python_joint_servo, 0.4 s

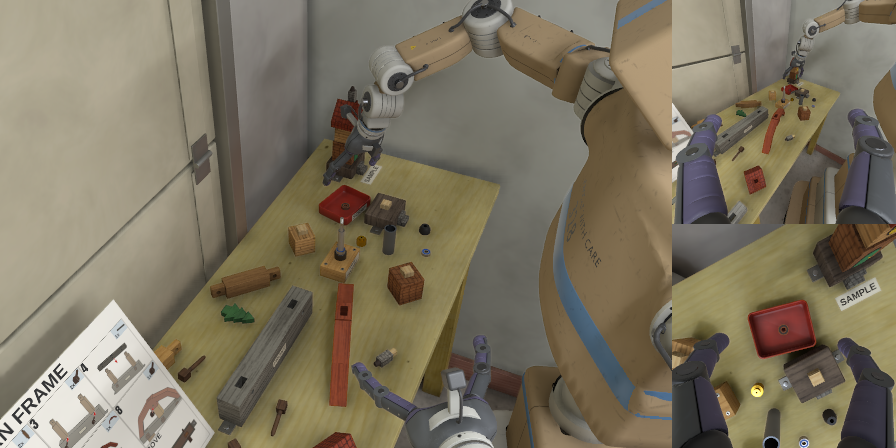R joints 94 61 -121 81 -54 -15 -111, 436 -560 121, 25 -27 -93, -75 -67 0, 114, tips 0 -65 146, 0 65 147. L joints 2 63 11 135 -48 26 169, 312 177 388, 25 -94 -22, -95 -28 12, 126, tips 0 75 146, 0 -74 147. Torso joints 592. Base. Camera 385 702 1035, 5 -76 -65, -100 -9 3
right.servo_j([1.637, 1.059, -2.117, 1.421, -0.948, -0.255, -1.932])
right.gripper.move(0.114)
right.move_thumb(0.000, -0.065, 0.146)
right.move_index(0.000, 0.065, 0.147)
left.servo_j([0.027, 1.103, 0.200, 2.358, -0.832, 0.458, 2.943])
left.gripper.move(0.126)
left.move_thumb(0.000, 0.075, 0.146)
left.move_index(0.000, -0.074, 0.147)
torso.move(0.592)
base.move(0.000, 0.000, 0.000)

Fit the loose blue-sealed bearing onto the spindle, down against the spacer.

right.servo_j([1.652, 1.212, -2.100, 1.793, -1.023, -0.398, -1.784])
right.gripper.move(0.089)
right.move_thumb(0.000, -0.055, 0.146)
right.move_index(0.000, 0.048, 0.147)
